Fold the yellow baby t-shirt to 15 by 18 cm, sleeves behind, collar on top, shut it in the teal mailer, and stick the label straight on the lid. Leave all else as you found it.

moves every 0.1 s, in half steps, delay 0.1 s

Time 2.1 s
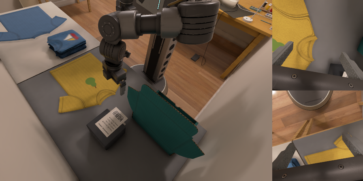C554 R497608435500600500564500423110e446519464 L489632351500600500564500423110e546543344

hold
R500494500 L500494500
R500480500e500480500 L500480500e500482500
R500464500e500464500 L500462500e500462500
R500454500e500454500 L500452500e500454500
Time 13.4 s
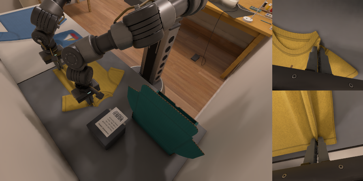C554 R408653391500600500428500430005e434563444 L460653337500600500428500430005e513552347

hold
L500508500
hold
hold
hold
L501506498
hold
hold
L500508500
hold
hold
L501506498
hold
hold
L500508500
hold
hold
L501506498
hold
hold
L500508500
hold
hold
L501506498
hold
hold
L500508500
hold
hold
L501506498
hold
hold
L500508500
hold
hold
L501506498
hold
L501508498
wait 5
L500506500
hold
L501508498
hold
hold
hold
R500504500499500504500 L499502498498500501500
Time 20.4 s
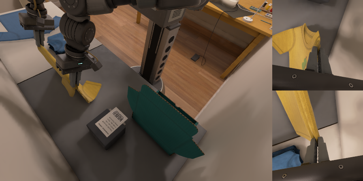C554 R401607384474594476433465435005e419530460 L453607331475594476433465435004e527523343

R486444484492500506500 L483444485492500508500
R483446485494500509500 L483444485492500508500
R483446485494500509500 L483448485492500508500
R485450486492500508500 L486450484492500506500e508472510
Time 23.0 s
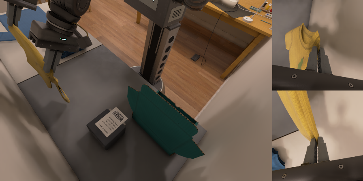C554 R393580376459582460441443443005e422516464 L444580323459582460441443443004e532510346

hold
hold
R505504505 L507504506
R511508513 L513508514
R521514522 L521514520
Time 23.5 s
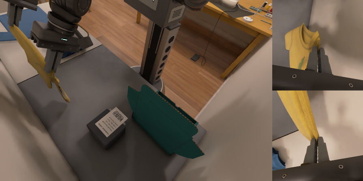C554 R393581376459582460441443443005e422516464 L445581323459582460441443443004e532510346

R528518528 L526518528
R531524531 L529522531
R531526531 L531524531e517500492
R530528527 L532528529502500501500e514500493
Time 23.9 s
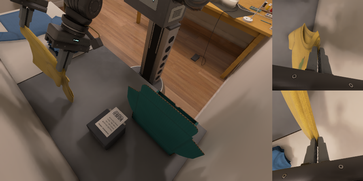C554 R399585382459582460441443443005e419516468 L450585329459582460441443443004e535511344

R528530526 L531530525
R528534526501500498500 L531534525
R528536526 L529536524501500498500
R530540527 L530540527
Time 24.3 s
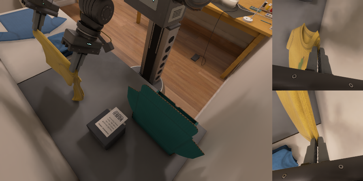C554 R405592388459582460441443443005e416518471 L457591334459582460441443443004e538512342

R530544527 L532544527
R532548527502500499500 L532548527502500499500
R532550527 L532550527
R532552527 L532552527
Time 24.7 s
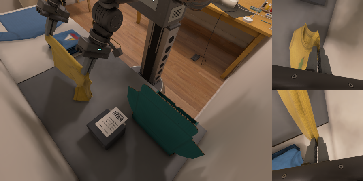C554 R412601393460583461441444442005e414522471 L464601340460583461441444442004e538516340

R532554527 L532554527501500498500e489522495
R532554527501500498500 L532554527e486522496
R532554529 L533556530e485526496
R532556529 L533556530
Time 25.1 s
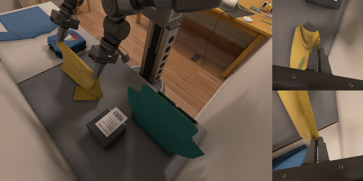C554 R419613399460583461440444442005e413528469 L471613346460583461441445442004e536521339

R532556527502500499500 L532556527501500498500
R533554525 L532554527
R530554527 L532554527
R530552527 L530552527
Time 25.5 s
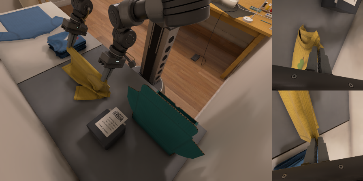C554 R426625405461584462440445442005e413535466 L478625352461584461440445442004e532528338

R530550527 L530550527502500499500
R529548524e514520479 L529548524e481536503
R529546524502500499500e519510474 L529546524e478532506
R525540523e519514474 L527542522
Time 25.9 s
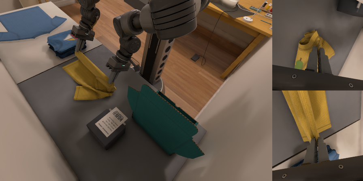C554 R432635410461584462440445442005e415542462 L484635357461584462440446441004e528537338

R527538522e516522479 L527538524
R525536521 L525534523501500498500
R523532521501500498500 L521530520
R521524520 L522526518
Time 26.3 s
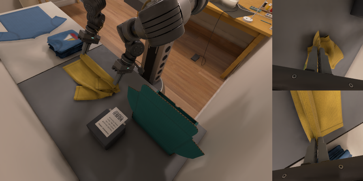C554 R437643415461584463440446441005e418546458 L489643362462585463440447441004e523543340

R520520520 L522522518
R518516517 L520516518
R520514518 L518514517
R518512517e520502480 L518512517
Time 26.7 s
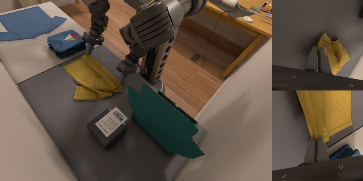C554 R442648419462585463439447441005e420551455 L494648366462585463440447441004e518548343

R514510516e520496479 L517510515
R513508512e520496480 L511508513
R510506509e517494484 L508506508
R503502505e511490490 L505502505
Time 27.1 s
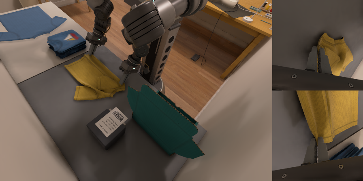C554 R445650422462585463439447441005e424551451 L497650369462585463439447441004e512551348

Re503494495
R500500500
hold
hold
R501500502502500499500 L502500501503500497500
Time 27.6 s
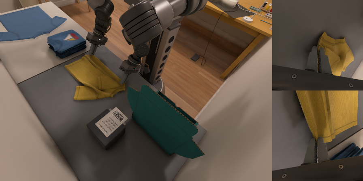C554 R445650422462585463439447441005e426550450 L497650369462585463439447441004e511552349

R505500505505500495500 L503500503505500495500
R507500506506500493500 L507500506505500495500
R510500509506500493500 L510500511506500493500
R511500511506500493500 L511500511508500494500
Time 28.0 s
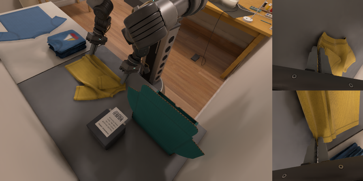C554 R446650423464587465438450440005e424549451 L498650370464587465438450439004e514551346

R511500511506500493500 L511500511508500494500
R511500511508500494500 L511500511506502493500
R510500511508500494500 L510500511505502495500
R508500508506500493495 L508500508505500495500
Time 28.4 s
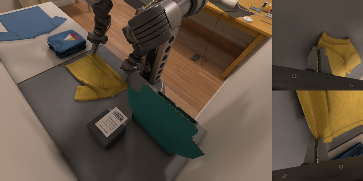C554 R448650425468590469436456437005e423548452 L500650372469590469435456437004e517550344

R507500506506500493500 L507500506508500494500
L503500503
hold
hold
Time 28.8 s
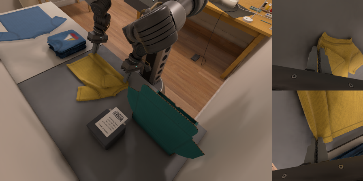C554 R449650426472592473434461436003e422548454 L502650373472592473434461436004e521550341

hold
hold
hold
R499502502500500500510 L502500501498498499505
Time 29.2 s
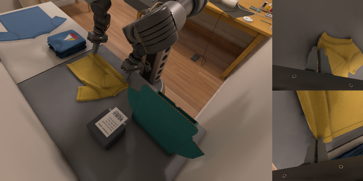C554 R449650426472592473434461436003e422548454 L502650373472592474434461436004e521550341

R499502502500500500513 L502500501498498499512
R499502502
hold
hold
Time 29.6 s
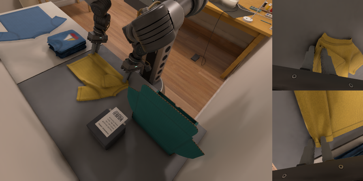C554 R449650426472592473434461436016e422548454 L502650373472592473434461436016e519550342

R500500500499500502508 L500500500500500500508
R500500500
R502498501500500500500 L500498500
R502494501501500498500 L502494501501500498500
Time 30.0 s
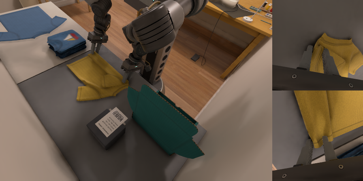C554 R449650426472592473434461436024e422548454 L502650373472592473434461436024e519550342

R501490502502500499503 L503490503501500498503
R503482505503500497500 L503482505502500499500
R505476505 L505478505503500497500
R505474505502500499500 L505474505
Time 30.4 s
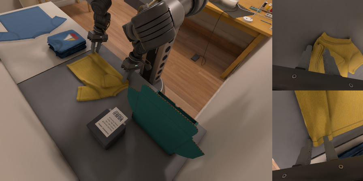C554 R450648427473593474434462435027e422546454 L502648374473593473434462435027e519548342

R505476505502500499500 L505474505501500496500
R505480503503500497500 L505480503503500497500
R503486503503500497503 L503486503503500497503
hold
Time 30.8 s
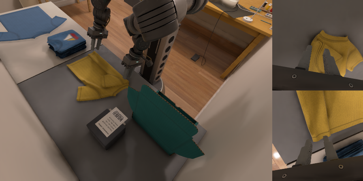C554 R451643428474593475433464435027e421541455 L503643375475594475433465435027e520542343

R500498500
hold
hold
hold
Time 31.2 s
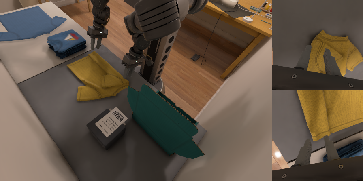C554 R451642428475594476433466434030e421541456 L503642375476594476433466434030e520541343

hold
R497498497503500497500 L493498496502500499500
R492498492505500495500 L484494491505500495500
R482494483506500493500 L469490485508500494500
R475492477506500493500 L456488478508500494500e533480484
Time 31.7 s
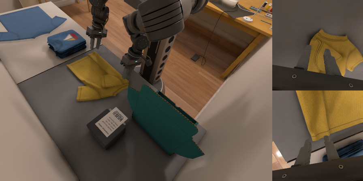C554 R450642427477595478432468434030e420540457 L502642374478595477432468434030e523540341

R468490471506500493500 L444488470508500494500e523480492
R464490465506500493497 L436486468508500494500
R460490462506500491500 L433486465508500494500
R460492462506500493500 L431486465508500494500
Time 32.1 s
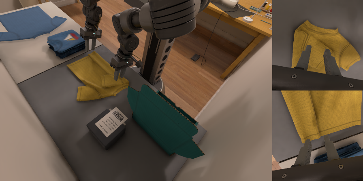C554 R444640421482597482431475432030e415539462 L490639368482597482431475432030e528536338

R462494465506500493500 L433490465506500493500
R464496465506500493500 L434494468506500493500
R465500468506500493500 L438500469508500494500
R466504466506500493500 L438504469507500496500e468506518
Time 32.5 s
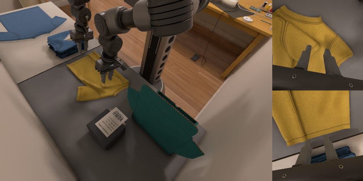C554 R436639414487598487430482431027e414539464 L476637361488598488430482431030e526536340

R464510463506500493500 L434510468505500495500
R460512462506500493500 L431514465505500495500
R460516464506500493500 L433518465506500493500
R464516465505500495500 L436518468506500493500
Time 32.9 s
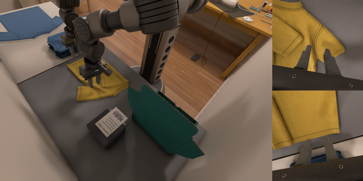C554 R428641406493599492429489431027e415541462 L462639354492599493429489431030e518539345

R467516468505500495500 L441518472505500495500
R472514472506500493500 L449516474505500495500
R480512482508500494500 L462512479506500493500
R487506488507500496500 L476508489505500495500
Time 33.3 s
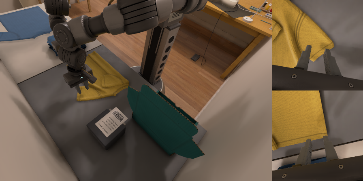C554 R420644399497600497429496430027e420546456 L449643348497600498428496431030e506545353

R493502494503500497500 L489504495
hold
L502498501500500500500
hold
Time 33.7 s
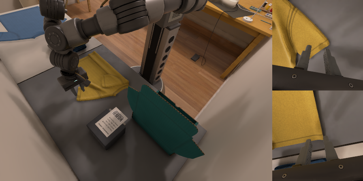C554 R418645398500600500429500430027e422548453 L446644346499600500428500431030e502548357

hold
R501512498 L501514498
R501522498500502500503 L501526498501498498500
R499528498 L501534498
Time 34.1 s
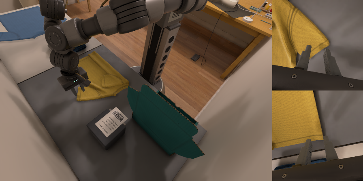C554 R418646398500600500429500430027e423548453 L446645346499600500428500431030e502549357

R497524497499500502500 L501532496498500499500
R499516498 L503520497
hold
hold
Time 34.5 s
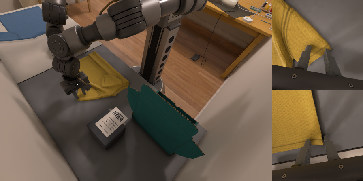C554 R418651397500600500428500430030e424552452 L446651346500600500428500430030e501554359

hold
R499500502
hold
hold
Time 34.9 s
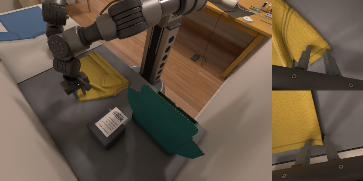C554 R418651397500600500428499430030e424552452 L446651346500600500428500430030e501554359

hold
R500500500
R500504500 L500504500
R500506500 L500506500
R500506500 L499506502
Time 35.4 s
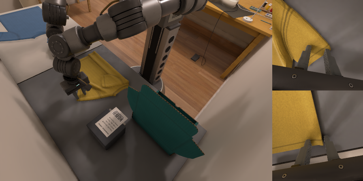C554 R418652397500600500428499430030e424552452 L446652346500600500428500430030e501554359

R500506500 L500504500
R502506501 L500506500500500500497
R502506501500500500494 L500506500500500500504
R500506500 L500506500
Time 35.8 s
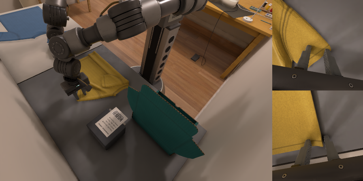C554 R418653397499600500428499430030e424553452 L446653346500600500428500430030e501555359

R500508500 L500506500500500500490
hold
R500506500500500500495 L502508501501500498504
hold
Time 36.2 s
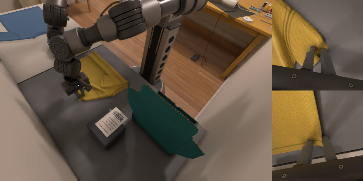C554 R418653397500600500428500430020e424554451 L446653346500600499428499430015e501555359

L500506500
hold
R499508498500500500495 L500506500500500500495
hold
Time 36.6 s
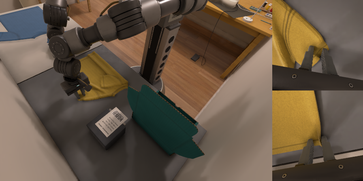C554 R418653397500600500428500430015e424553451 L446653346500600499428500430019e500555359

R498506499 L500508500
hold
R498506499500500500495 L500506500501500498495
hold
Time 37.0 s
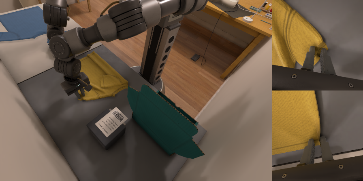C554 R418653397500600500428500430011e424554451 L446653346500600499428499430009e501555359

hold
hold
R499508498500500500496 L500508500502500501497
hold
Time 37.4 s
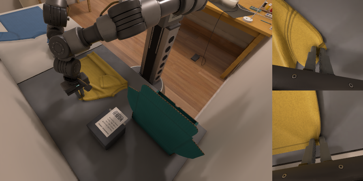C554 R418653397500600500428500430005e424554451 L446653346500600499429500430003e500555359

R500506500500500500503 L502506501500500500504
hold
R498506499500500500495 L500508500501500498495
hold
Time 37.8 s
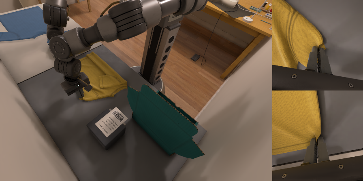C554 R418653397500600500428500430005e424554451 L446653346500600500429499430004e501555359

hold
L500506500
R500508500
hold
L500508500
R500506500
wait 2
